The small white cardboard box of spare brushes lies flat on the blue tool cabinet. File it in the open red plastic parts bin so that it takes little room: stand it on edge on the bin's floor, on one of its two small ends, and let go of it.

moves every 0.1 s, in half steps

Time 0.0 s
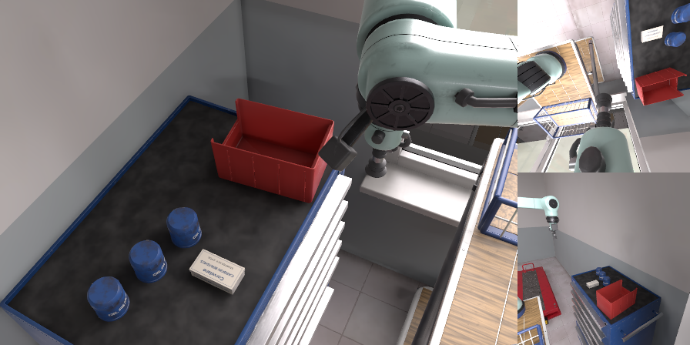C551 R531613338500600500411500546040e617571301

R501498501
R497504503500506500500
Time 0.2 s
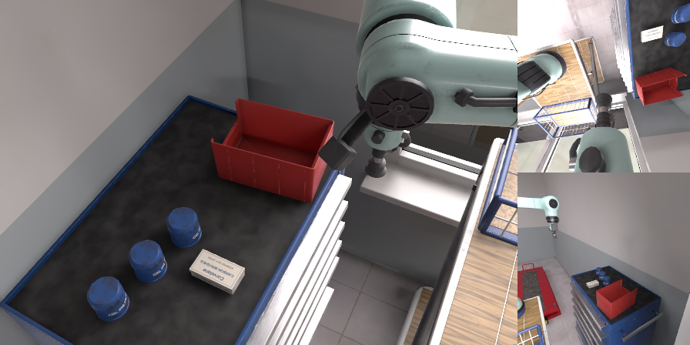C551 R530613338500600500412500547040e616571301

R491512506500518500500
R477528511500526500500
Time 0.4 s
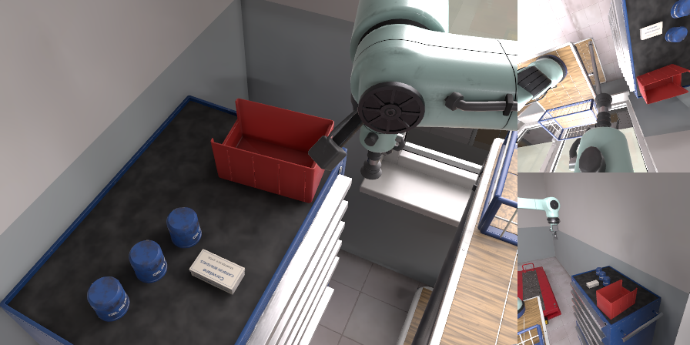C551 R529615339500600500416500554040e615571301

R460546520500530500500
R446564525500530500500
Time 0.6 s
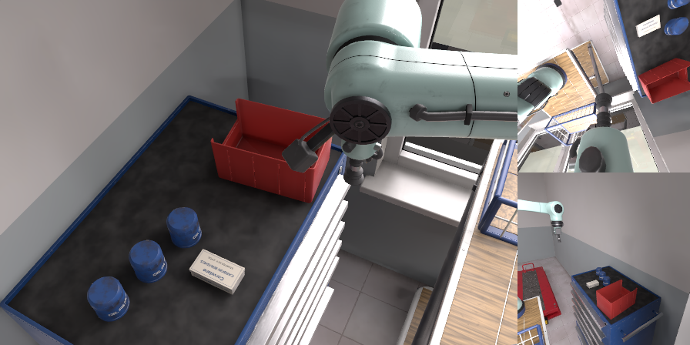C551 R523622341500600500423500563040e610571301

R439574527500526500500
R438576528501524501500
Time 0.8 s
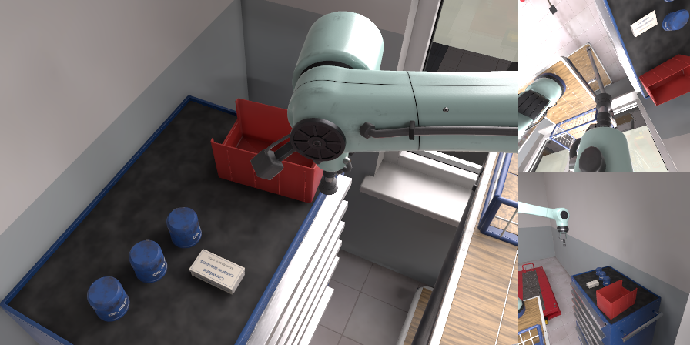C551 R516630344501600500429501570040e602570303

R438578528500524503500
R438578528499522501500
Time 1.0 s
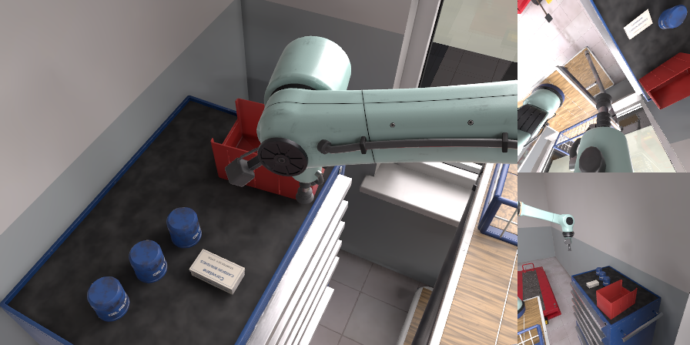C551 R509639347500600500436501577040e593571305

R438578528500520500500
R439578530501518501500
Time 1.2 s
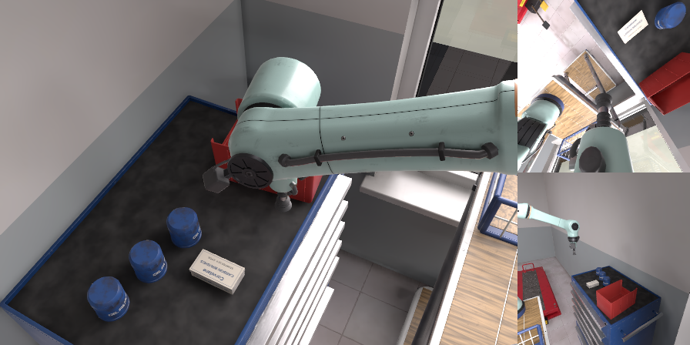C551 R502648350501600500441501581040e583573307

R441580528501518501500
R441580528501520501500
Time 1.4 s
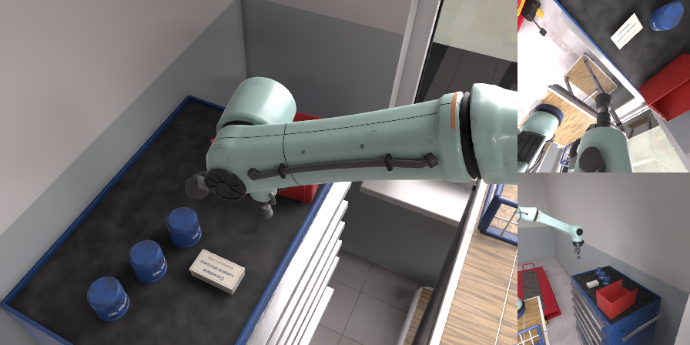C551 R495657353501600500447500585040e574575309

R439578527500520503500
R441580528500518503500e419538527
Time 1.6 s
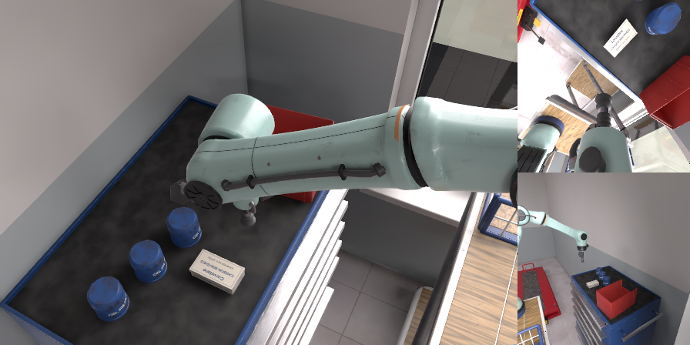C551 R488666356500600500454500589040e564579311

R442582527500518500500
R443582525500520500500
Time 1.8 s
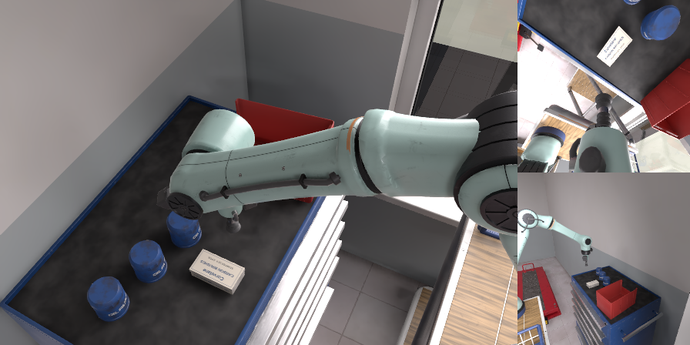C551 R481676359501600500461501592040e555584314

R443582525501520501500
R446582525501522501500
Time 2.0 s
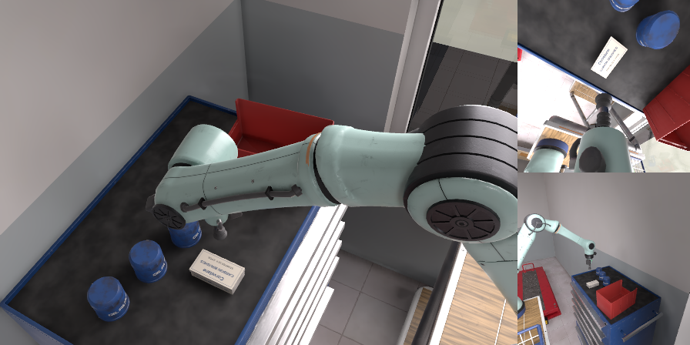C551 R474685362501600500468500595040e546590316

R449584522500524503500
R455582520500524503500
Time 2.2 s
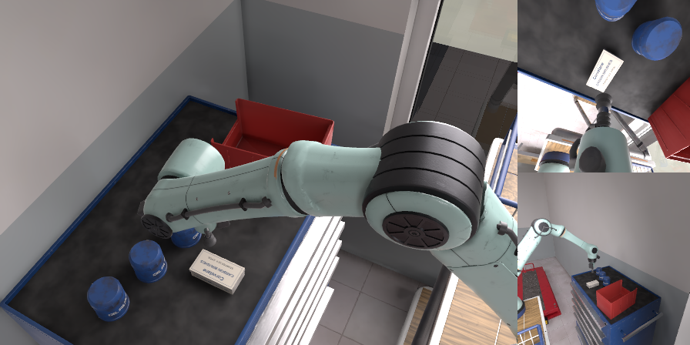C551 R469695364500600500477500597040e538596318

R463574517500524500500
R476560513500518500500
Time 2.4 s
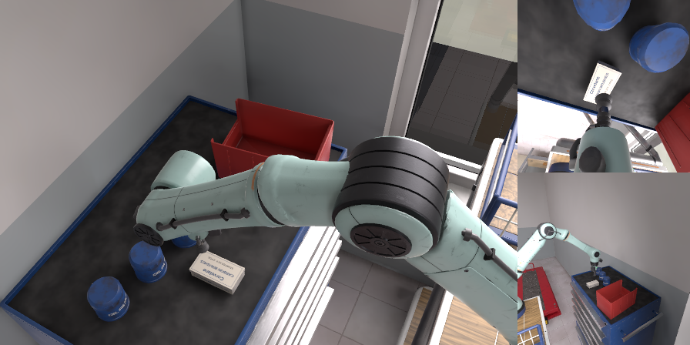C551 R465703366501600500486500599040e531603320

R487546507501510501500
R497528503
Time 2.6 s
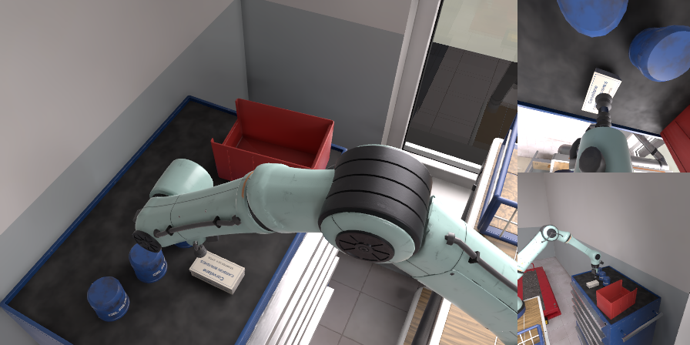C551 R463708367501600500488500599040e528606321

R500510500499502501500
hold
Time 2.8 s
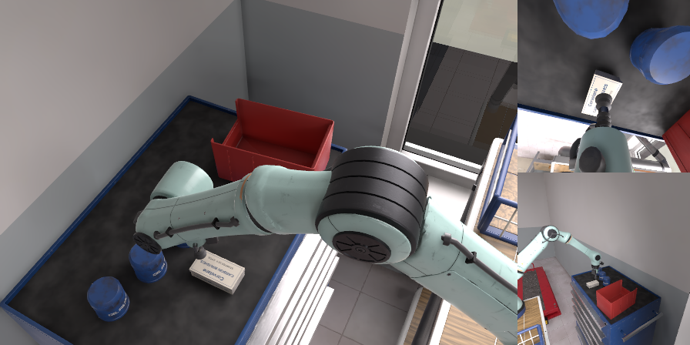C551 R463709367500600500489500599040e527607321

hold
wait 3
R504496501
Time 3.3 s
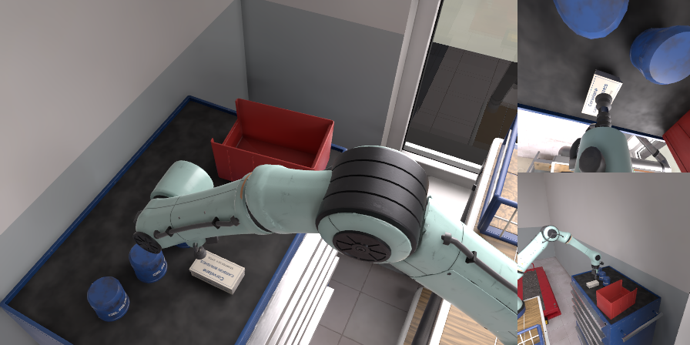C551 R463708367500600500489501599040e527607321

R504494501
hold
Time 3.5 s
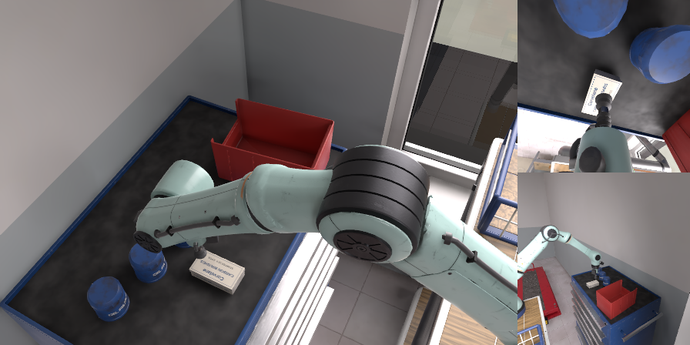C551 R463708367500600500489500599040e527607321

R503498500
hold
R503502500501500501460
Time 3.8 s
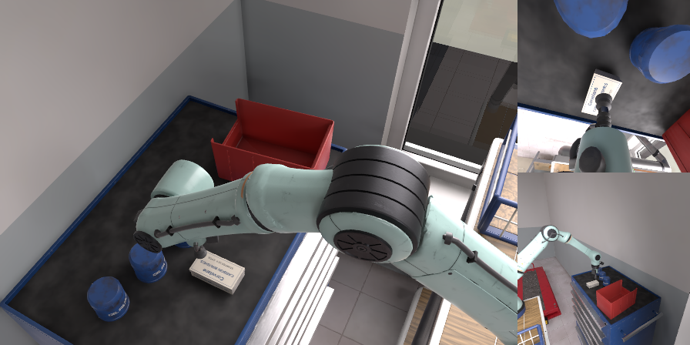C551 R464708367500600500489500599040e527607321

R504518501
R504534501500502500500
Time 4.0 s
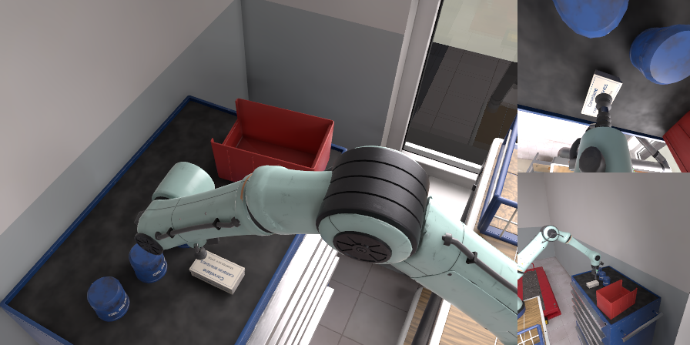C551 R464710367500600500489500599040e527608321

R503538503
R503530503
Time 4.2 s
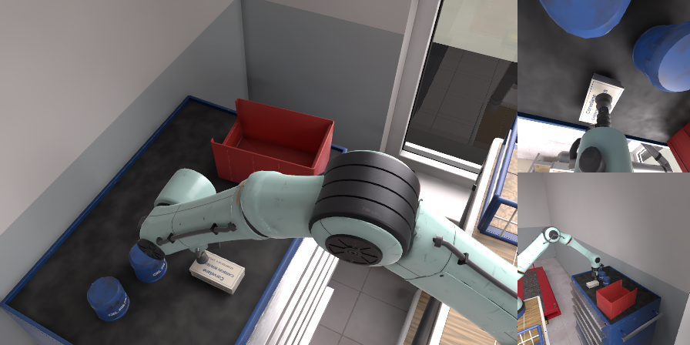C551 R464714367500600500490500599000e525610322

R503522503
R503514500
